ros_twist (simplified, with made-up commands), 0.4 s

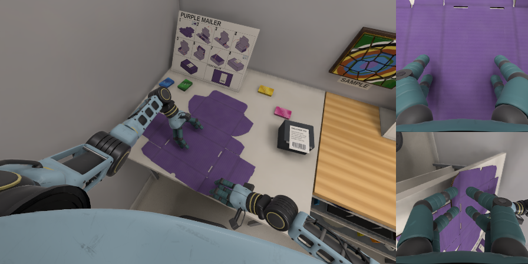R 268 -19 882, 23 75 -62, 20 59 78, 11, tips 19 -14 131, 19 14 131, -19 14 131, -19 -13 131. L 480 132 847, -21 -60 -77, -94 33 0, 100, tips 19 58 131, 19 -58 131, -19 -60 131, -19 59 131. Base. Head 13 59. Camera 112 13 1515, 51 12 -85, 23 -97 0

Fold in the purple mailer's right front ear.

right_twist: {linear: {x: -0.009, y: -0.026, z: -0.031}, angular: {x: 0.03, y: 0.01, z: 0.02}}
right_gripper: {position: 0.011}
right_thumb: {thumb_x: 0.000, thumb_y: 0.000, thumb_z: 0.000}
right_index: {index_x: 0.000, index_y: 0.000, index_z: 0.000}
right_middle: {middle_x: 0.000, middle_y: 0.000, middle_z: 0.000}
right_ring: {ring_x: 0.000, ring_y: -0.005, ring_z: 0.001}
left_twist: {linear: {x: 0.000, y: 0.000, z: 0.000}, angular: {x: 0.00, y: 0.00, z: 0.00}}
left_gripper: {position: 0.100}
left_thumb: {thumb_x: 0.000, thumb_y: 0.000, thumb_z: 0.000}
left_index: {index_x: 0.000, index_y: 0.000, index_z: 0.000}
left_middle: {middle_x: 0.000, middle_y: 0.005, middle_z: 0.000}
left_ring: {ring_x: 0.000, ring_y: 0.000, ring_z: 0.000}
cmd_vel: {linear: {x: 0.000, y: 0.000}, angular: {z: 0.000}}
head: {pan: 0.00, tilt: 0.00}
